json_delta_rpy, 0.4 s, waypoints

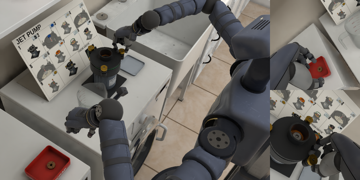R 582 -127 177, 0 0 -100, 100 0 0, 6, tips 5 31 124, 26 60 125, 7 44 71, -10 41 63, -22 40 57. L 462 321 216, 0 0 -100, -100 0 0, 25, tips 14 -19 125, 15 -74 125, 7 -43 74, -10 -40 66, -22 -39 60. Base. Camera 118 760 1059, 26 -61 -75, -86 -49 11

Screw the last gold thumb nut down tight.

{"right": {"position": {"x": -0.1, "y": 0.2, "z": 0.4}, "rotation": {"roll": 0.2, "pitch": -0.2, "yaw": -0.2}, "grip": 0.00, "thumb": {"thumb_x": 15.4, "thumb_y": 16.1, "thumb_z": -6.2}, "index": {"index_x": -7.0, "index_y": -13.0, "index_z": -6.0}, "middle": {"middle_x": 0.0, "middle_y": 0.0, "middle_z": -0.8}, "ring": {"ring_x": 0.0, "ring_y": 0.0, "ring_z": -0.8}, "little": {"little_x": 0.2, "little_y": 0.0, "little_z": 0.1}}, "left": {"position": {"x": 0.1, "y": 0.0, "z": 0.1}, "rotation": {"roll": -0.9, "pitch": 0.1, "yaw": -0.1}, "thumb": {"thumb_x": 0.1, "thumb_y": 1.0, "thumb_z": 0.1}, "middle": {"middle_x": 0.0, "middle_y": -0.1, "middle_z": 0.2}, "ring": {"ring_x": 0.0, "ring_y": -0.1, "ring_z": 0.0}, "little": {"little_x": 0.2, "little_y": 0.0, "little_z": 0.0}}, "base": {"forward": 0.2, "left": 0.0, "turn_left": 0.0}}
